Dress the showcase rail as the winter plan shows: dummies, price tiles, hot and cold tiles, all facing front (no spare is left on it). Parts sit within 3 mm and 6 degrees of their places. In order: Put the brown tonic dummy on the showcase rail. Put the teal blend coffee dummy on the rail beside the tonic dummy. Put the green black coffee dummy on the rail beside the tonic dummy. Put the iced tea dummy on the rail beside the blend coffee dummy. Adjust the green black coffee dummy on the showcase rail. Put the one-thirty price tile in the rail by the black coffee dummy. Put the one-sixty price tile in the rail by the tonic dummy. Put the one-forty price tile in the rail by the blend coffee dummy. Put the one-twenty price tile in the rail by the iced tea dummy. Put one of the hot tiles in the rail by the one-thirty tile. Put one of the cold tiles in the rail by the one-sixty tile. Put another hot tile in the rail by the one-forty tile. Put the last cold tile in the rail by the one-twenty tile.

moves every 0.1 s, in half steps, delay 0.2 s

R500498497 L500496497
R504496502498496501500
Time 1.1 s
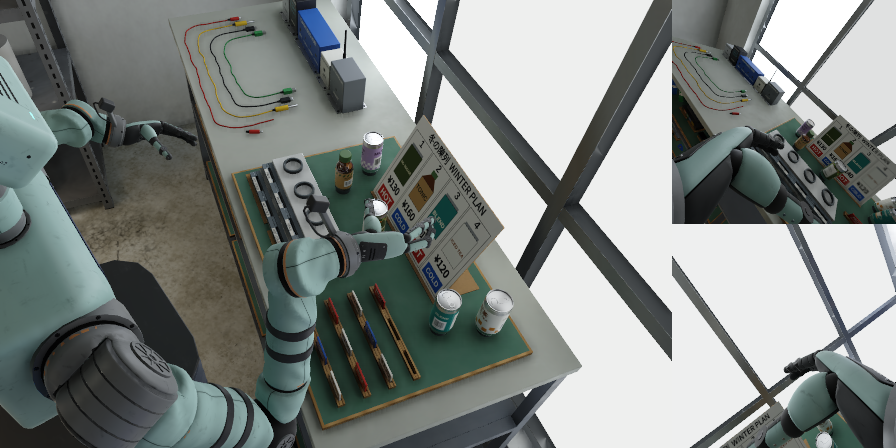C551 R531663385534524591593503464080t513490603i518589604m503590605e482719323 L428705463587528459469466411081t513510603i518411604m503411605e313688438

R510494510494490502500
R519492520491482502500
R527492527488474502500
R530490530486472501500
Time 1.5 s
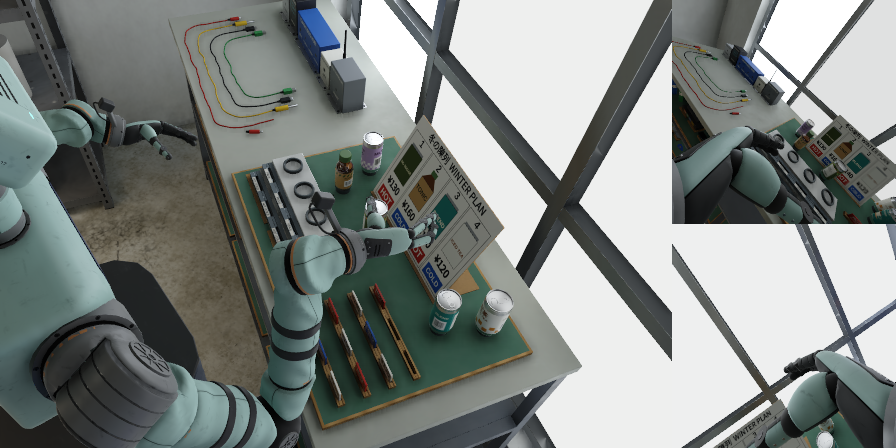C551 R533662388527528592596503471080t513490603i518589604m503590605e486716324 L428704463587528459469466411081t513510603i518411604m503411605e313688438

R531490531484470503500
R531488534483468501500
R531488534484470500500 L499498498
R530488533484470500500
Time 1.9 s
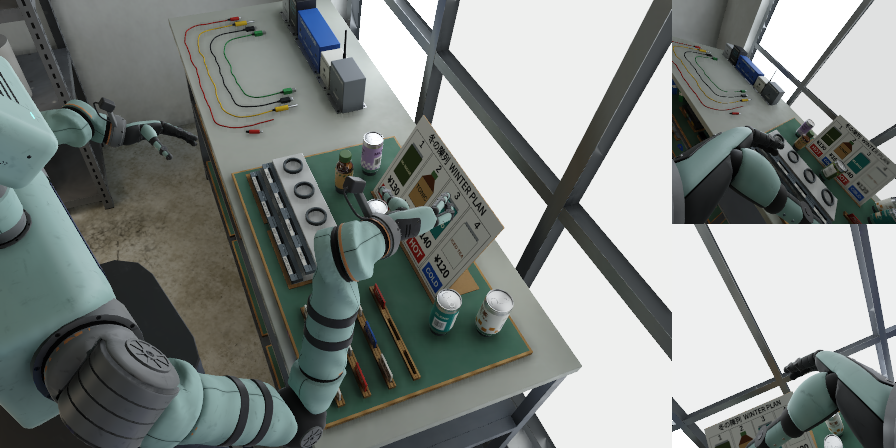C551 R539661395508538592600502491080t513490603i518589604m503590605e494711325 L428705463587528459469466411081t513510603i518411604m503411605e313688438

R530490533485468497500
R531490534485470497500
R532488536483470496500
R531488537485470494500
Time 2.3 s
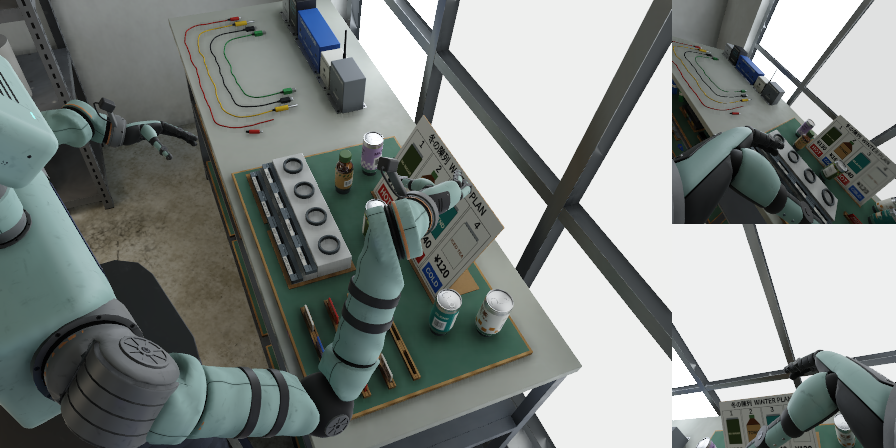C551 R545660403487549586599502514080t513490603i518589604m503590605e503701326 L428705463587528459469466411081t513510603i518411604m503411605e313688438

R529490535485470494500
R529488535485470491500
R528488537485470491500
R527490535488472492500
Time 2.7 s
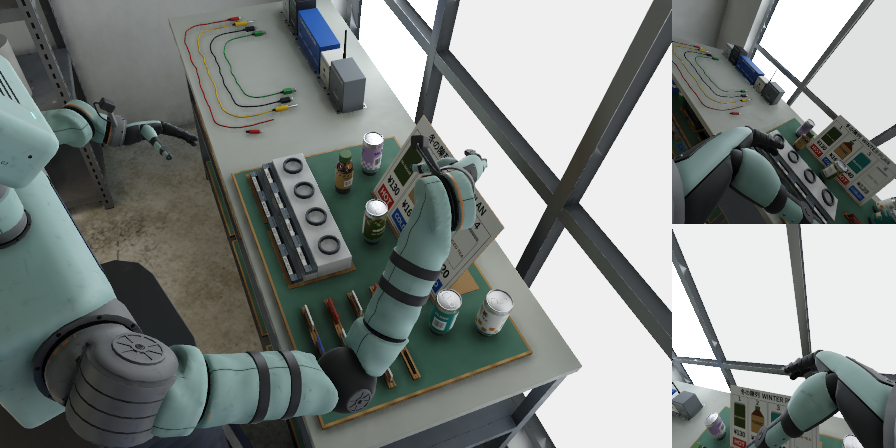C551 R551659411470560574593501536080t513490603i518589604m503590605e511689330 L428705463587528459469466411081t513510603i518411604m503411605e313688438

R524490532490474490500
R519492526491478492500
R514494517492484494500
R508496509496492495500
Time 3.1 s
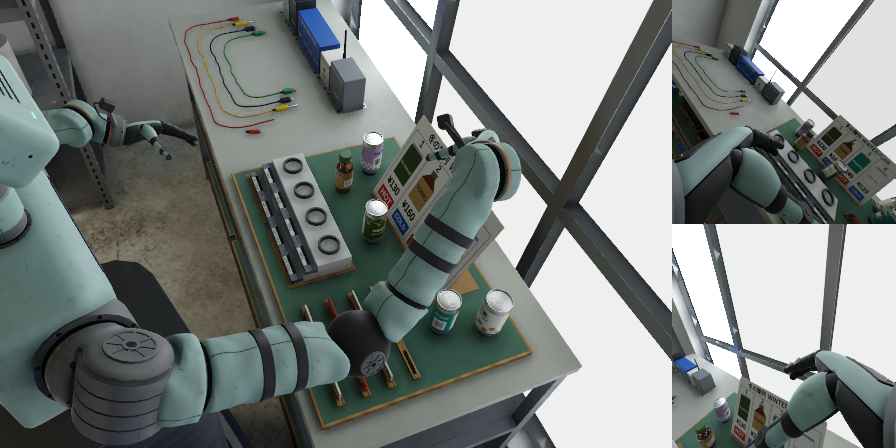C551 R557657419459568561583500555080t513490603i518589604m503590605e514675337 L428705463587528459469466411081t513510603i518411604m503411605e313688438

hold
hold
hold
hold
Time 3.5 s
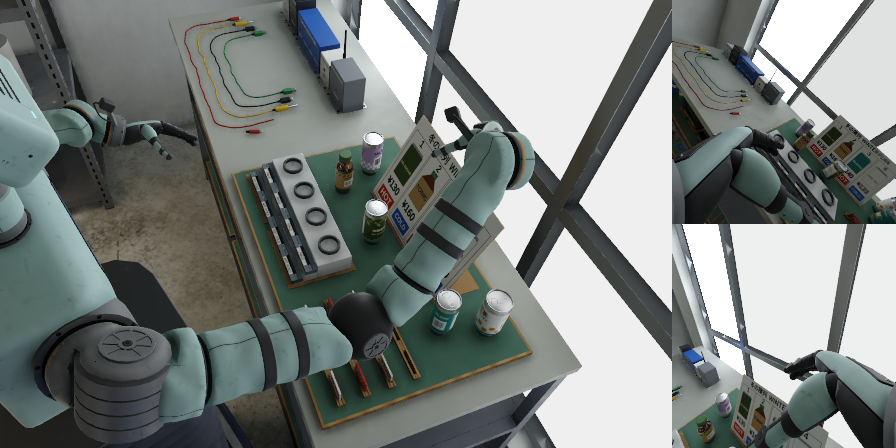C551 R558657421458571557580500560080t513490603i518589604m503590605e515670340 L428705463587528459469466411081t513510603i518411604m503411605e312688438

R499496496
hold
R499496496
R499496496
R499496496
hold
R499498496
R499504496 L500504497
R500514497e506514495 L500514497e501516502
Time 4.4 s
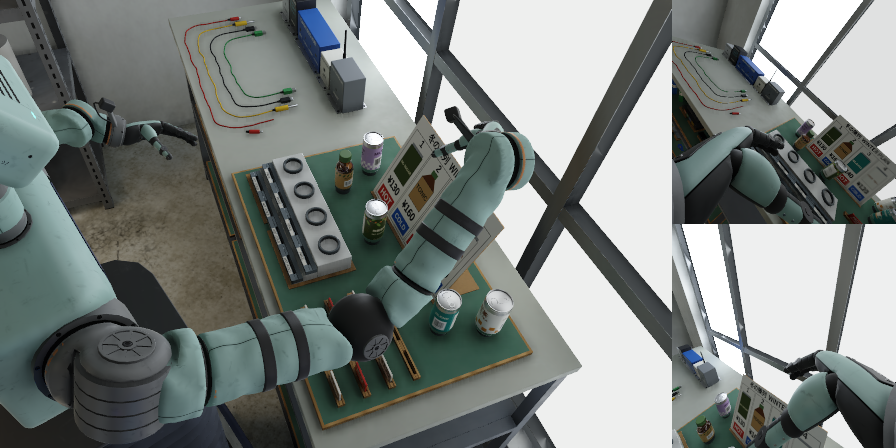C551 R558657420458571557580500560080t513490603i518589604m503590605e515670340 L428705463587528459469466411081t513510603i518411604m503411605e312688438

R499524498e511526494 L499524498e500524503
R499536498e512538495 L499532498e500534503
R502540499500500500500e512542493 L500538497e501538502
R502548499e512548493 L500548497e502542499
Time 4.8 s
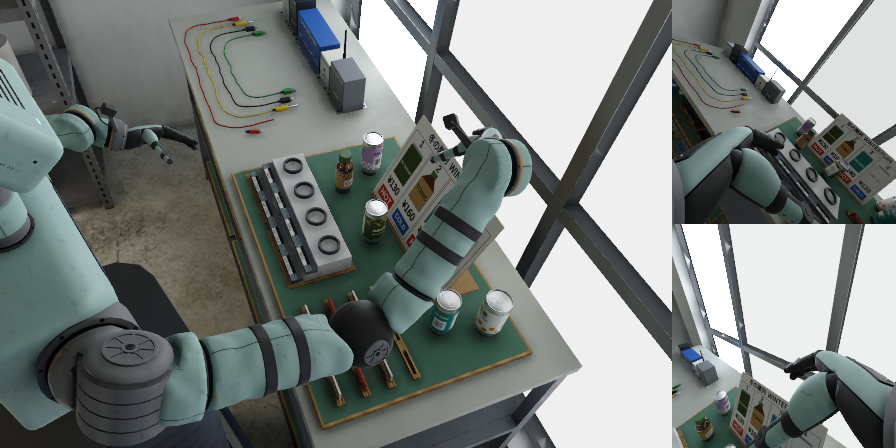C551 R558661420458571557580500560080t513490603i518589604m503590605e516673339 L428708463587528459469466411081t513510603i518411604m503411605e313691438

R500548497e512550493 L499548498500500500500e502542499
R499542496e512548493 L499540498e503538500
R497538497e512544495 L500536497e503536500
R497532497e512540498 L499534496e503532500
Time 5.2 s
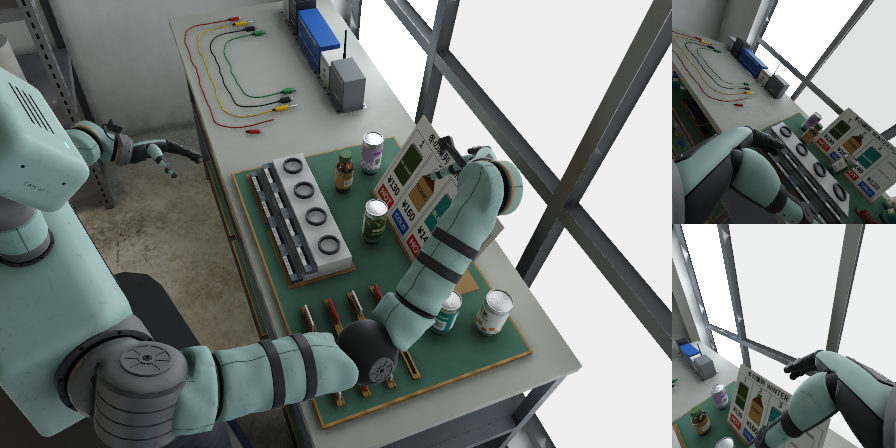C551 R559673421458571556580500560080t513490603i518589604m503590605e519687337 L428721463587528459469466411081t513510603i518411604m503411605e313702437

R500532497500500503500e513538497 L497534497e501532502
R499540498e515544496 L499540498e503536500
R499540498e513546494 L500538500500500500500e503536500
R500536497e515544496 L499534498e503532500
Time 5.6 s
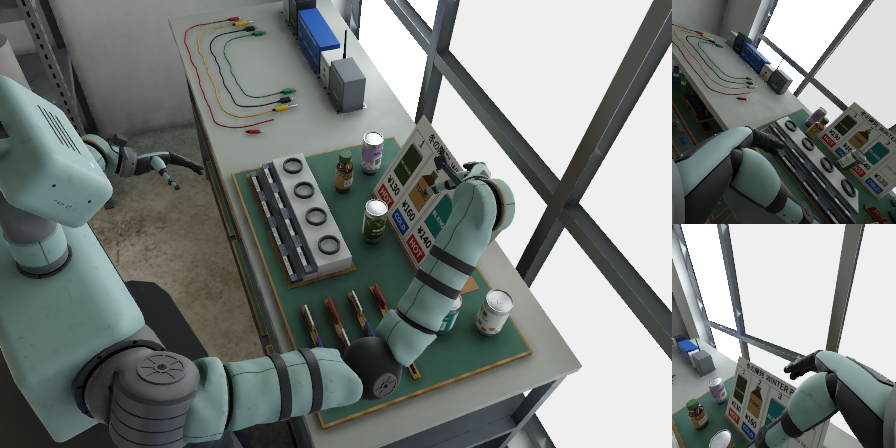C551 R559681421457571556580501560080t513490603i518589604m503590605e521694336 L428728463587528459469466411081t513510603i518411604m503411605e313707437

R500536497e515544496 L499536496e503532500
R499538496e515546493 L500540497500500500500e503534500
R497536497e516544494 L499536498e504532502
R499540498e518546493 L499542498498500501500e504534502
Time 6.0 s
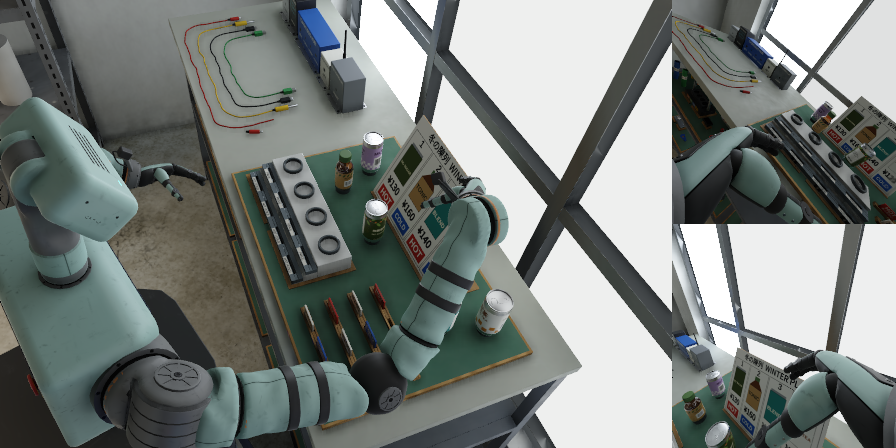C551 R559690421457571556580501560080t513490603i518589604m503590605e524704334 L428737463586528458469466411081t513510603i518411604m503411605e313715437

R499540498e518546493 L502550499497500503500e507538505
R500536497e518542493 L504556502498500504500e509538508
R497534497e518540493 L504556502497500505500e510538510
R497532497e519538492 L503554500497500505500e510536510
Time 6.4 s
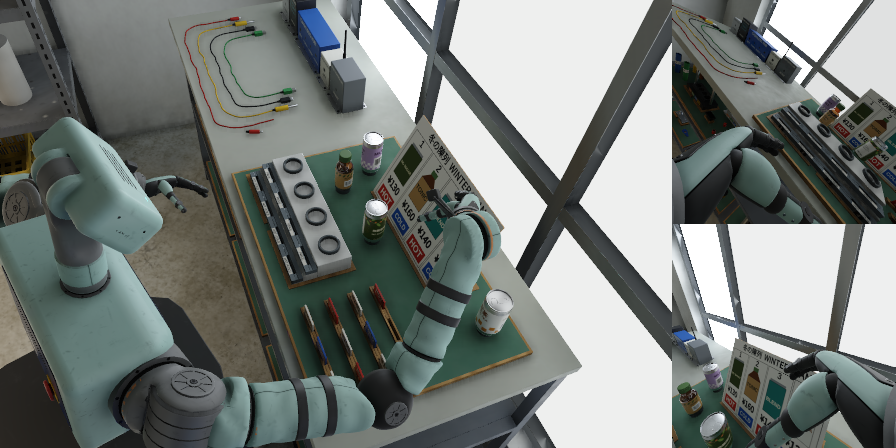C551 R559700421457571556580501560080t513490603i518589604m503590605e528714332 L429748463586529458469464412081t513510603i518411604m503411605e314722437

R497534497e520538489 L501558502497500505500e510538510
R497534497e521536488 L501562502497500505500e512540508
R497528497e523532487 L503556500497500505500e510538510
R499518496502500499500e522526489 L502540499495500504500e508530509
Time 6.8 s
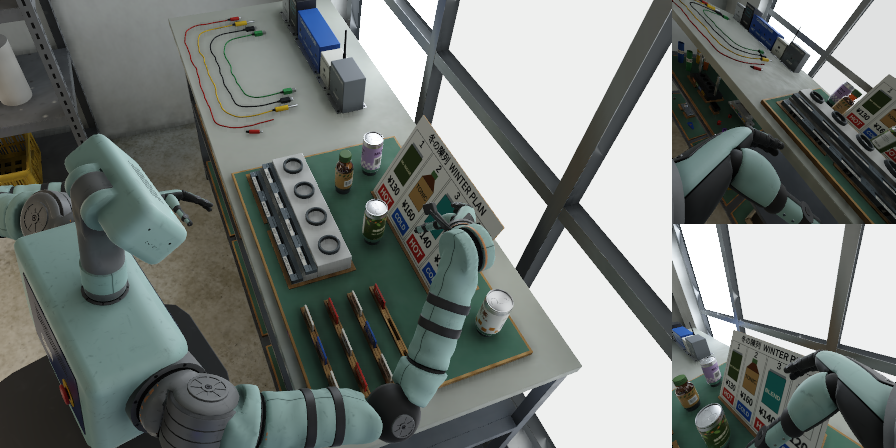C551 R559708421457571556580501559080t513490603i518589604m503590605e532723330 L430761464585531457471461413081t513510603i518411604m503411605e316730438

R496508495e517510489 L500524500
R496496495e507494489
L497500497
R496498495
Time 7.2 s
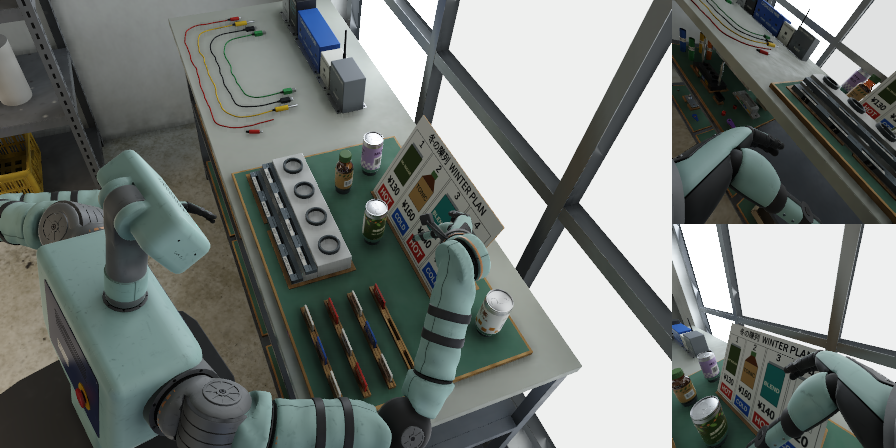C551 R559713421458571557580500559080t513490603i518589604m503590605e537727326 L431771465584533457472457414081t513510603i518411604m503411605e317736440

hold
hold
L510484512504502502500t500498501i500502501m500503500e509490529
L520466525507504502500t500495501i500505501m500505500e517486548
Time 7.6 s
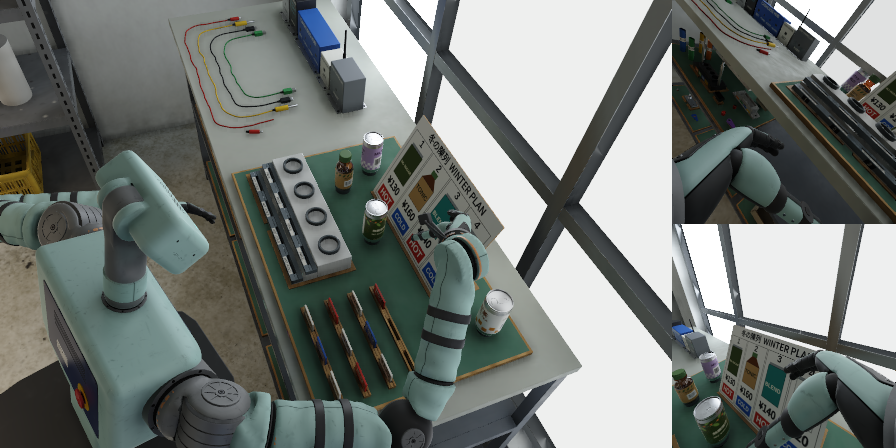C551 R558712420458571557580500560080t513490603i518589604m503590605e537727326 L430771464584532457472457414081t513510603i518411604m503411605e317736440

L532452536510504502500t500496501m500505500e525486562
L543442542511504501500t500496501i500503501m500501500
L554438546514504501500t500489501i500506501m500503500
L562442547516504500500t500498500i500502500
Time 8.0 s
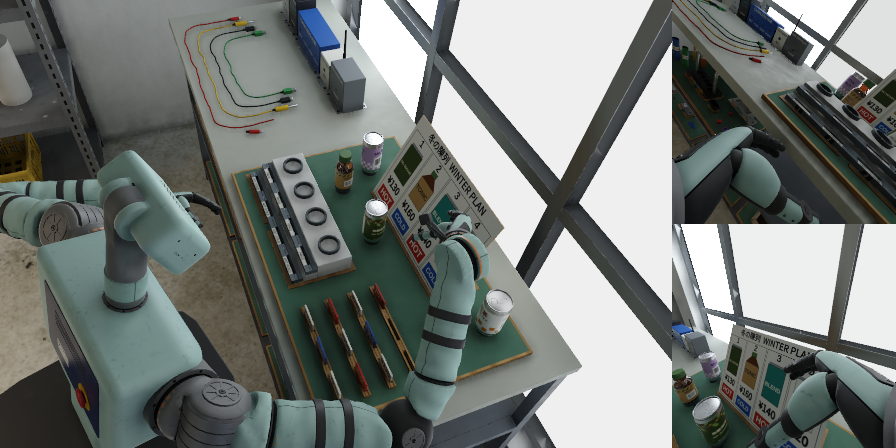C551 R558712420458570557580500560080t513490603i518589604m503590605e537727326 L435765470582536456471461413078t513506604i518416605m503415605e320733448

L569450546516504500500t500492501i500504501m500504500
L577458543516504500500t500504499i500498499m500501500
L584468539517504502500
L587474537518504503500
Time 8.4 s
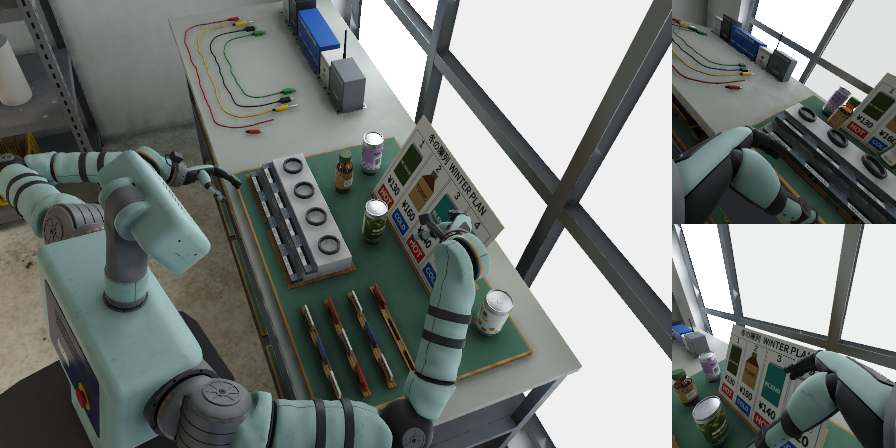C551 R558712420458571557580500560080t513490603i518589604m503590605e537727326 L448753480580541457467470410069t513500605i518419606m504418605e332729466

L589478535517504504500
L588480534518504506500e599504553
L588480534518506509500e599522545
L591482531517506512500
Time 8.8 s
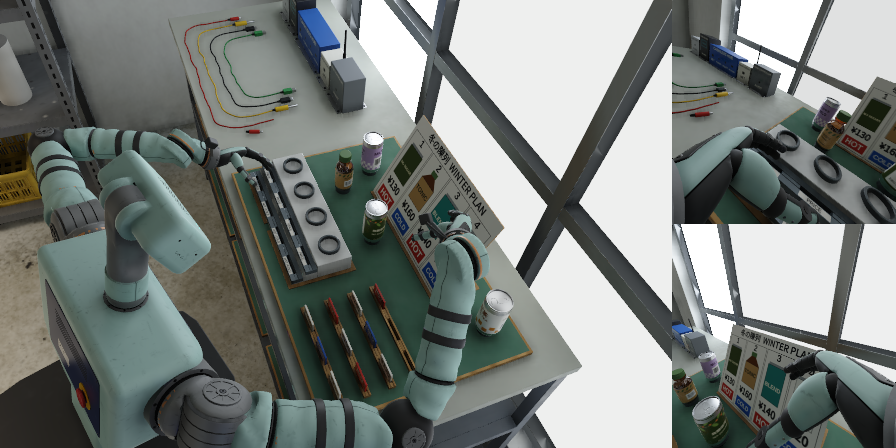C551 R558712420458571557580500560080t513490603i518589604m503590605e537727326 L470747490577549460464482408073t513503604i518418605m504418605e356724484

L592480530517506512500
L591476528520506512500
L584478526519506513500
L575482521517506512500
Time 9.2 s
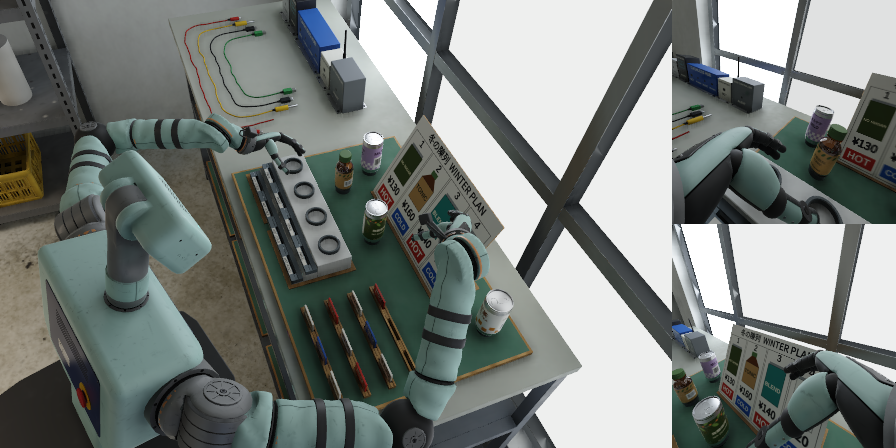C551 R558712420458571557580500560080t513490603i518589604m503590605e537727326 L487744497572559464462490408073t513503604i518418605m504418605e373728490

L557492510515504509500
L540500501512502508500
L522502498
L506502498503502500500
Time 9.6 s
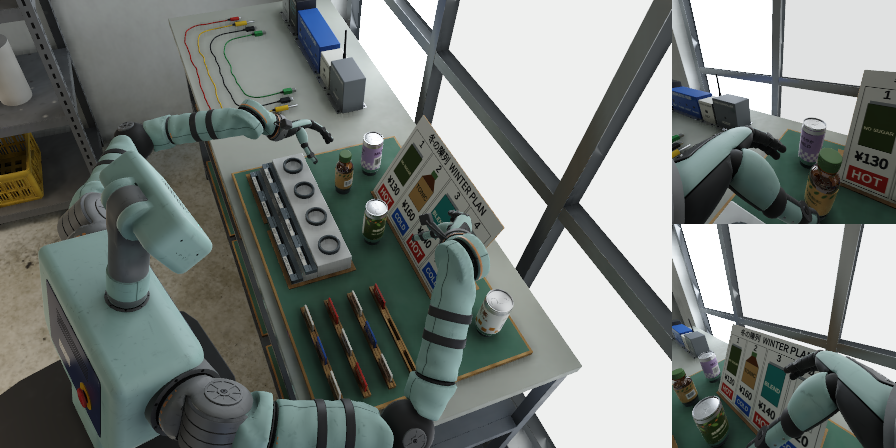C551 R559713420458571557580500560080t513490603i518589604m503590605e537727326 L503741503565569469459498409073t513503604i518418605m504418605e392729492

hold
hold
R499498498
hold
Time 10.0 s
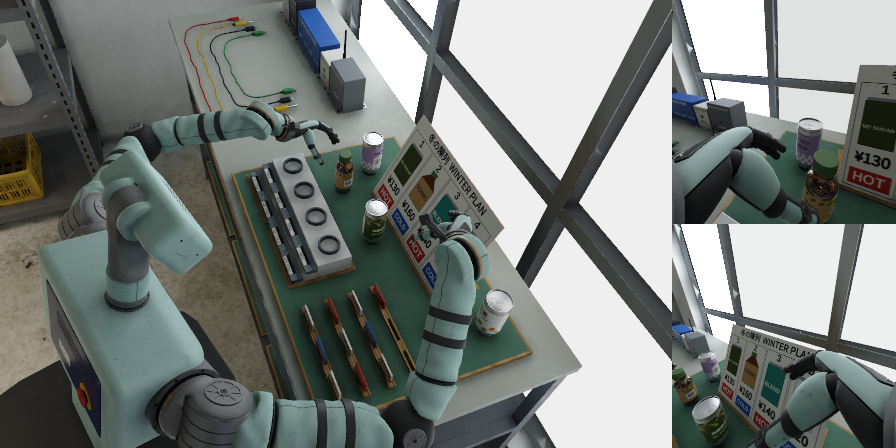C551 R558712420457570557580500560080t513490603i518589604m503590605e537727326 L506741503564571470458500409073t513503604i518418605m504418605e395729492

L497496497
hold
L497496497
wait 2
L513510487t500496500i500503500m500503500
L528524477499498498500t500494500i500505500m500505500
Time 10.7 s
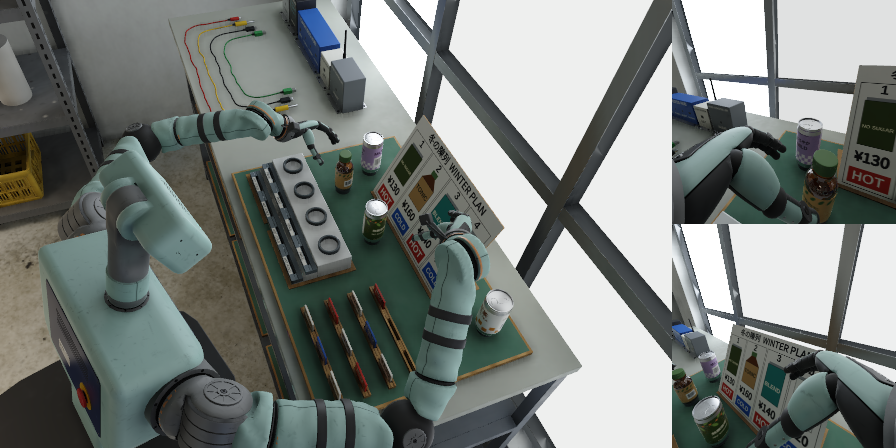C551 R558713420457570557580500560080t513490603i518589604m503590605e537727326 L506741503564571470458500409073t513503604i518418605m504418605e395729492

L535534473t500494500i500505500m500505500
L535536476t500495500i500505500m500505500
L529528481t500494500i500505500m500505500
L520520486t500495500i500505500m500505500
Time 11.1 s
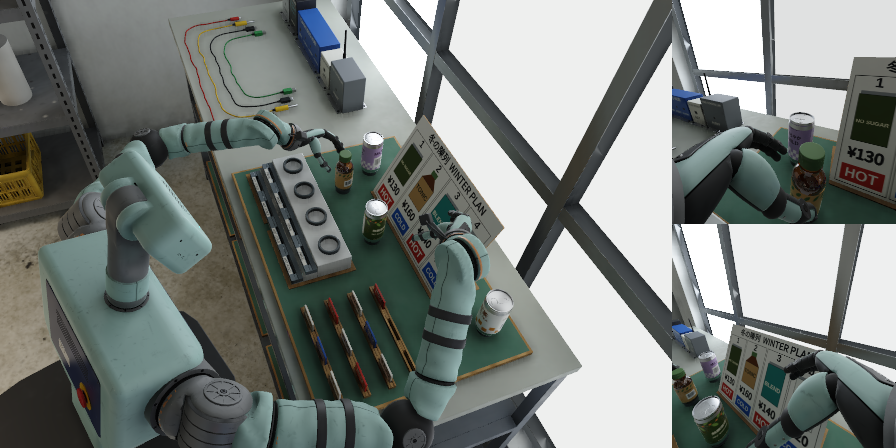C551 R558713420457571557580500560080t513490603i518589604m503590605e537727326 L511746499564571470459500409063t513498604i518423605m504422605e400734491

L509510492t500495500i500505500m500505500
Lt500495500i500505500m500505500
Lt500495500i500505500m500505500
Lt500495500i500505500m500505500
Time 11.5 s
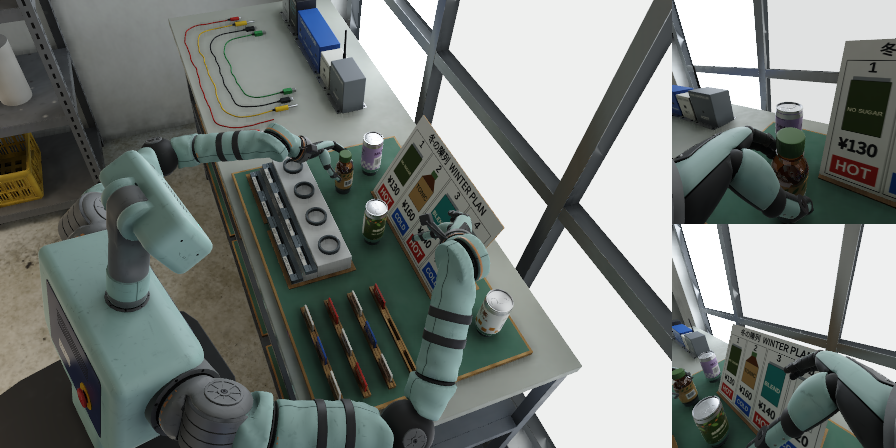C551 R559713420457570557580500560080t513490603i518589604m503590605e537727326 L516752496564571470459500409051t513492604i518429605m504428605e405737489

Lt500496500i500505500m500505500
Lt500501500i500505500m499500500
Lt500495500i500502500m500501500
Lt500489498i500505499m500503499
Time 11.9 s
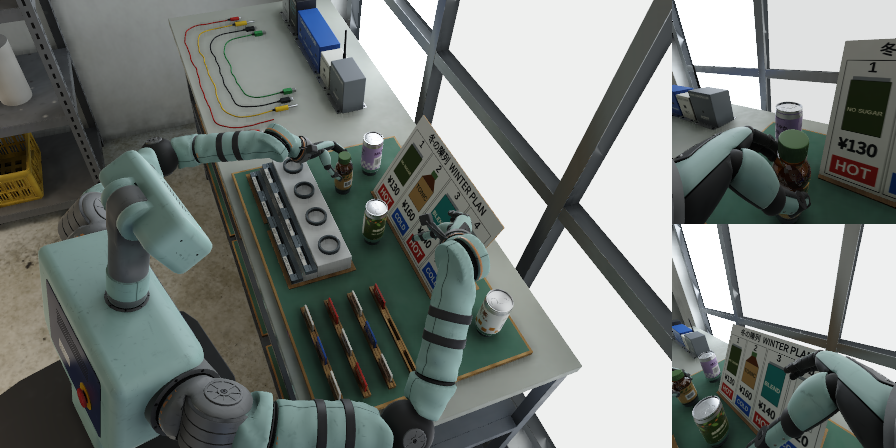C551 R558713420457570557580500560080t513490603i518589604m503590605e537727326 L516752496564571470459500409042t513488605i518434605m504433605e405737489

Lt501483498i500508499m500505499
Lt501485498
Lt501485498i500510499m500507499
Li499511498
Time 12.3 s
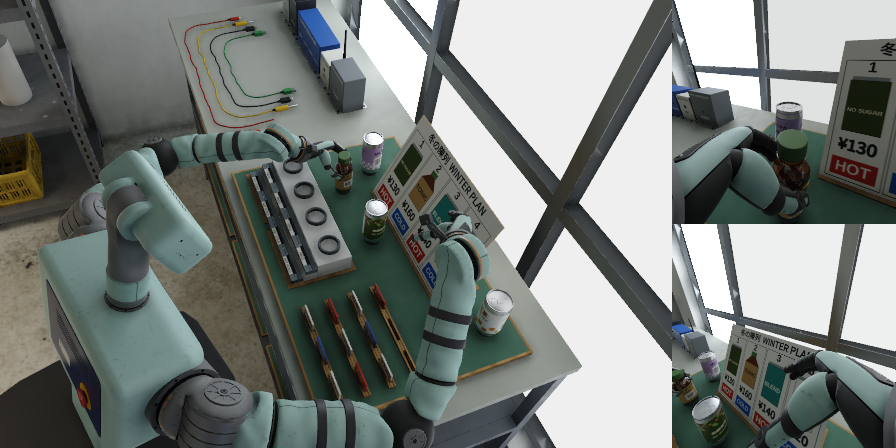C551 R558713420457570557580500560080t513490603i518589604m503590605e537727326 L516752496564571470459500409040t513487604i518435605m503433605e405737489

hold
hold
hold
hold
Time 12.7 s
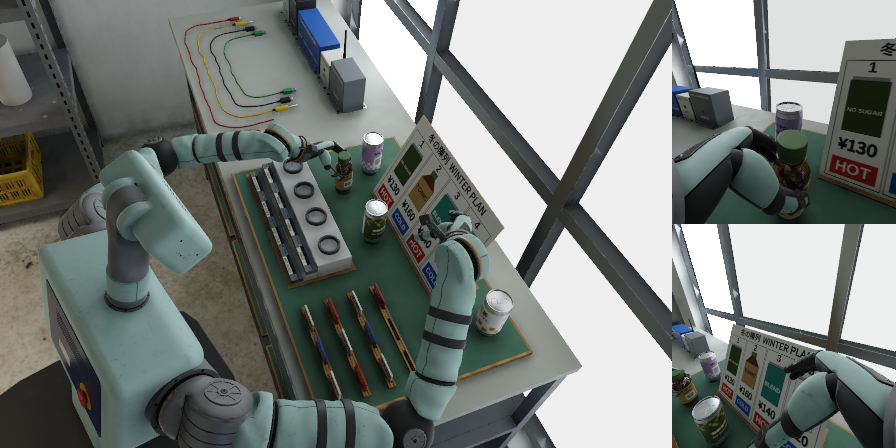C551 R558713420457570557580500560080t513490603i518589604m503590605e537727326 L516752496564571470459500409040t513487605i517436605m503434605e405737489

L497496500
hold
hold
L499496498
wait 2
L499492498
L499484498502500499500
L498468494502498499500
L494456487502494499500
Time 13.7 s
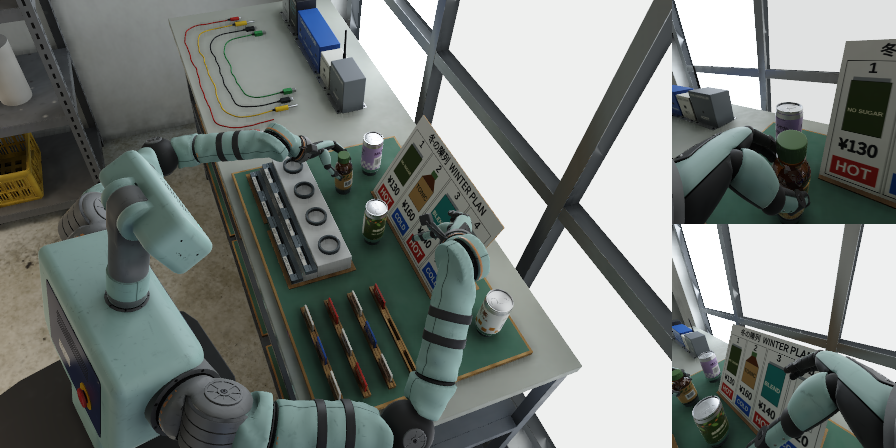C551 R558713420457570557580500560080t513490603i518589604m503590605e537727326 L516751497564571470459500409040t513487605i517436605m503434605e405737489

L481454471503484500500
L466454456504472499500
L446448454503466497500
L429446458500464500500
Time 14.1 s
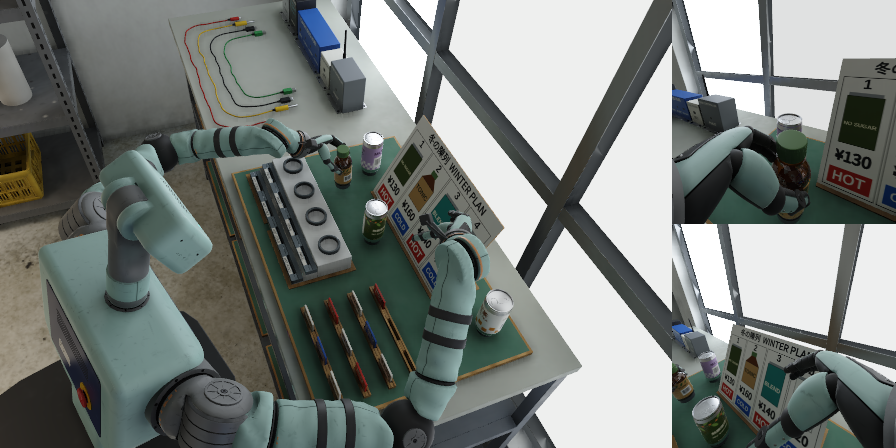C551 R559713420457570557580500560080t513490603i518589604m503590605e537727326 L515744494566571476464501407040t513487605i517436605m503434605e405734490

L419458465498466501500e484472508
L420476473497470503500
L439498483496478501500
L464514491497484503500
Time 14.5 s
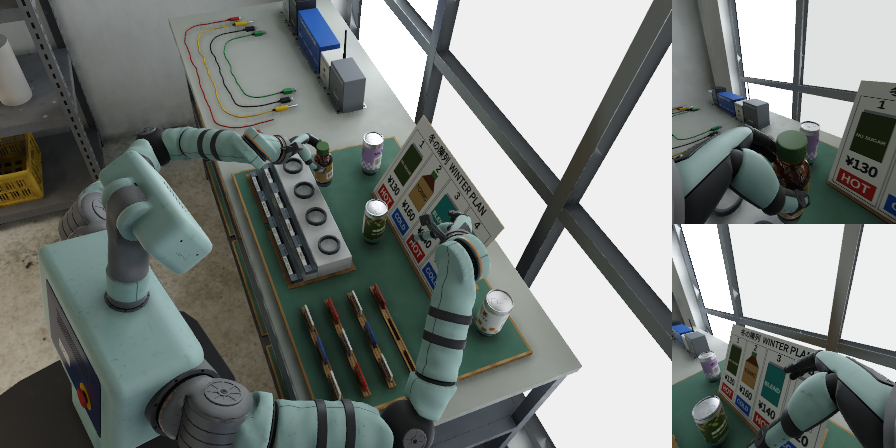C551 R559713420457570557580500560080t513490603i518589604m503590605e537727326 L501734486571570494490503401040t513487605i517436605m503434605e402730491

L483512496
hold
L499498498500500500500
hold
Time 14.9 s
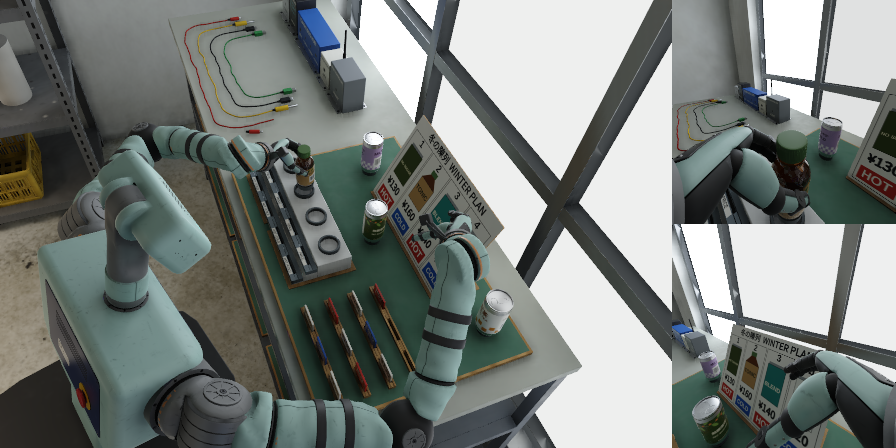C551 R558713420457570557580500560080t513490603i518589604m503590605e537727326 L492735484571571502502501400040t513487605i517436605m503434605e399729492

hold
L499498498
L497502500496496501500
L496506501490494500500
L497508500490496500500
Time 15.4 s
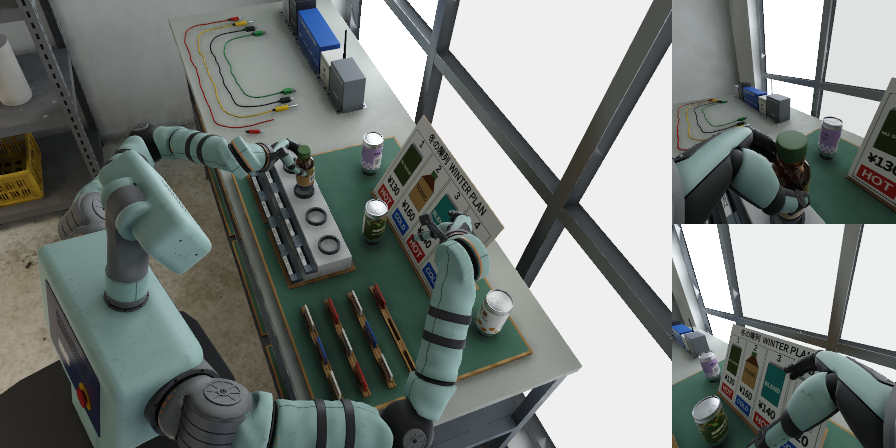C551 R558713420457570557580500560080t513490603i518589604m503590605e537727326 L492736484571571502502500400040t513487605i517436605m503434605e399729492

L499508498
L499508498500500500500
L499508498
L497508497
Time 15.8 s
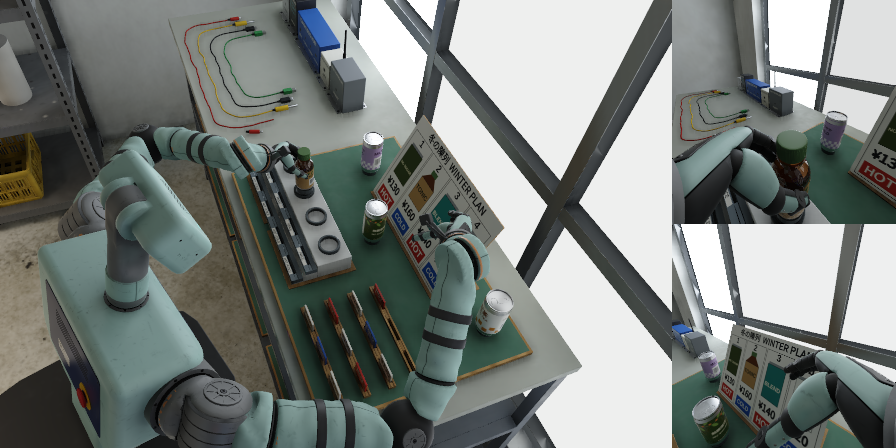C551 R558713420457570557580500560080t513490603i518589604m503590605e537727326 L492738484570571500505495400040t513487605i517436605m503434605e399730492

L497508497
L499504498
hold
hold
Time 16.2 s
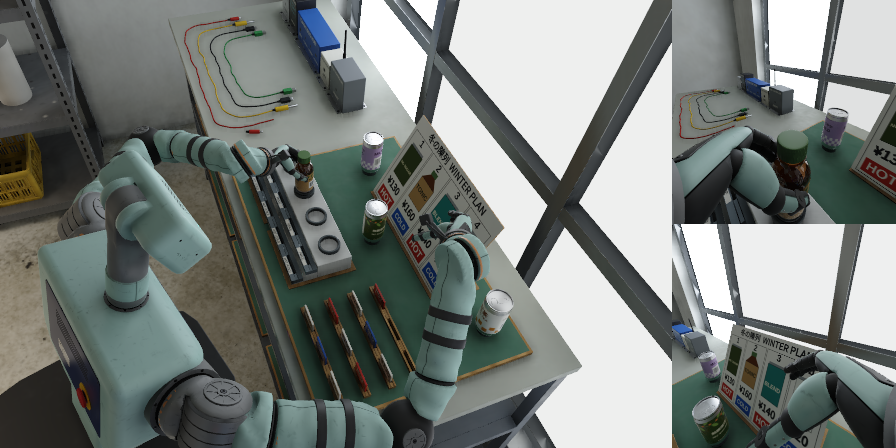C551 R558713420457570557580500560080t513490603i518589604m503590605e537727326 L492741484570571500505495400040t513487605i517436605m503434605e398731491

R500506482500508500500t500503501i500497501m500496500 Lt500489498i500506499m500503499
R503516463499518498500t500509503i500494502m500497501 L497496500t500498500i500501500m500501500
R506522448500526500500t500502501i500499501m500498500 Lt500501500i500499500m500499500
R507528440500532500500t500508502i500494501m500497500 L496494498t500501500i500499500m500498500
R507532437500534500500t500498500i500501500m500499500 L492490496t500501500i500498500m500498500
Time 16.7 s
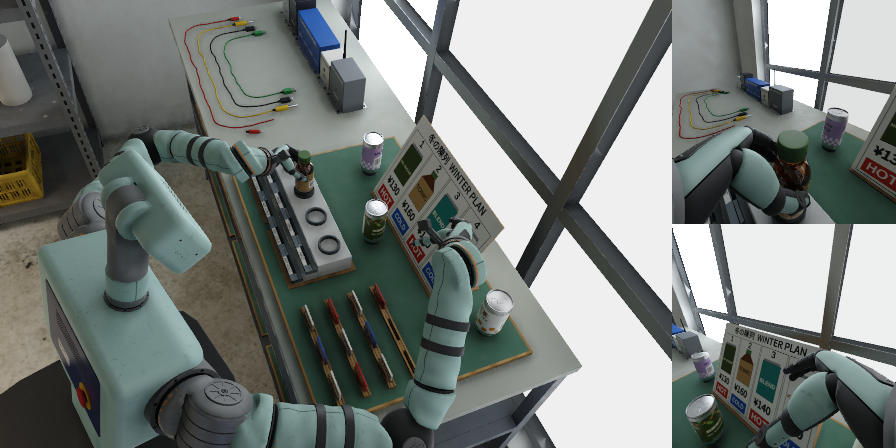C551 R559715416462571559584500554080t513493604i518586605m503587605e537728321 L492740484570571500505495400041t513488605i517435605m503434605e398731491

R507532437500536500500i500502499 L486486499t500502500i500497500m500497500
R506532438500536500500 L476476499t500506500i500493500m500494500
R506532438499536498500e481512446 L469468500500502500500t500511500i500489500m500489500
R506530438497536500500e480510451 L473470505500510500500t500510500i500489500m500490500
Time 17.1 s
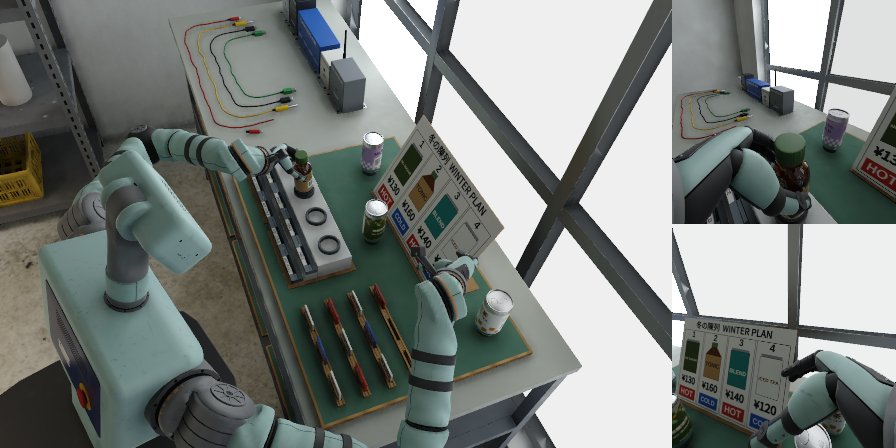C551 R562722403478570568595500531076t513495605i518583606m503586606e534732305 L490739484570571500505495400045t513490605i518433605m503432605e397730492

R506530438498536501500 L480476511500520500500
R505528446500536500500 L487484516500528500500
R503526456499532498500 L493488519502534499500m501499500
R503520472497524500500 L498490523502536499500
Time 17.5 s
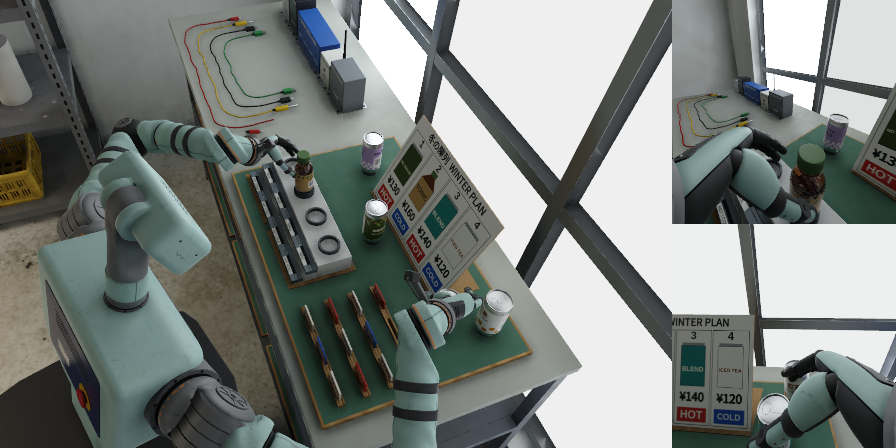C551 R564729390498571571600500503078t513493604i518582606m503586606e529733292 L485734485570571494497495400067t513500605i518420605m503421605e389726493

R503512487498516501500 L499492524503536500500
R500506497498508501500 L501494523502536499500
L502494524502538499500
L503494526502538499500
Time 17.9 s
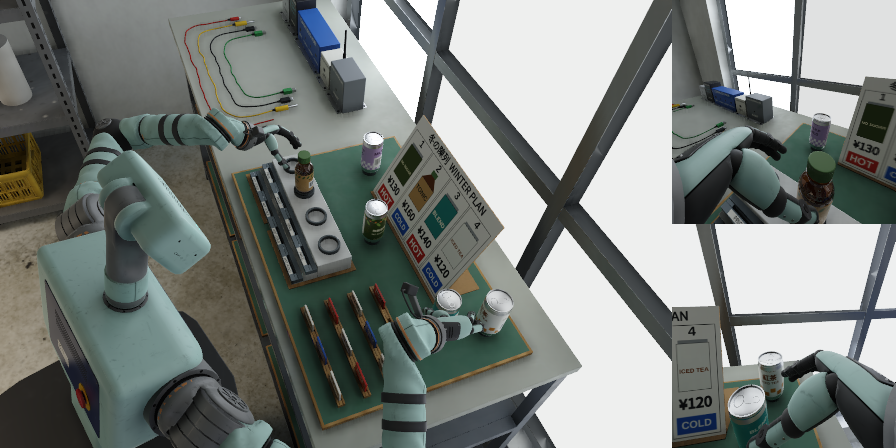C551 R565734383511571570599500484078t513493604i518582606m503586606e527733288 L484732489566571477471496404069t513502605i518420605m504420605e380726492

L503494526502536499500
L505494527503536497500
L506494529503536497500
L507494533502536499500
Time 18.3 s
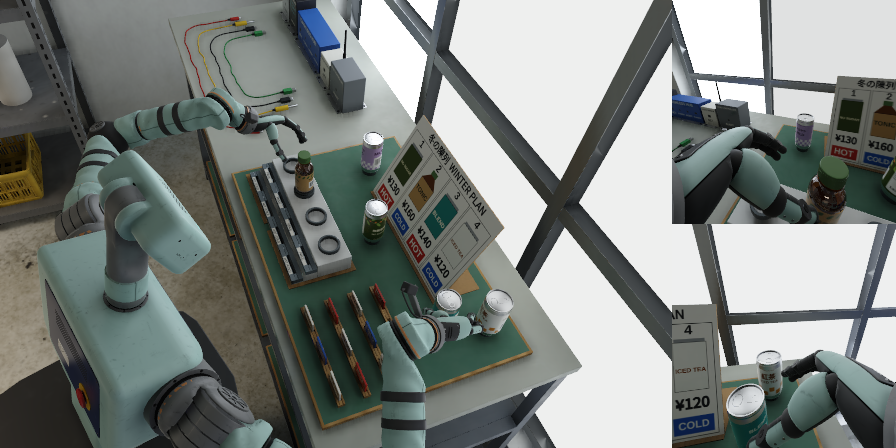C551 R565735383512571569599500483078t513493604i518582606m503586606e527733289 L485731494557571459445497417069t513502605i518420605m504420605e377728491

L508494538502536499500
L510492544502536499500
L511492548502536499500
L513494547502534499500
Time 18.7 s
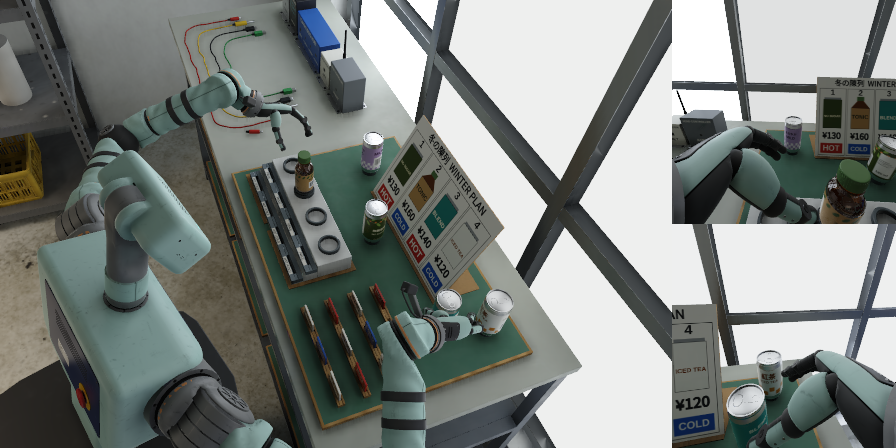C551 R565735383512571569599500483078t513493604i518582606m503586606e527733289 L486731502545571446424498435069t513502605i518420605m504420605e384730491

L512496542502530499500
L510496531502522499500
R497496497 L504496517502514499500
L501496507502506499500
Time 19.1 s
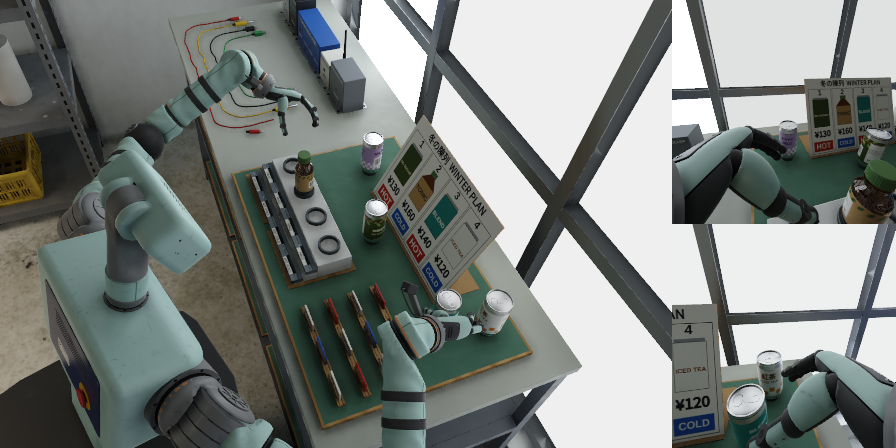C551 R566735383512571569599500483078t513493604i518582606m503586606e527733289 L489730512530570436410499457069t513502605i518420605m504420605e399728492

hold
hold
hold
hold
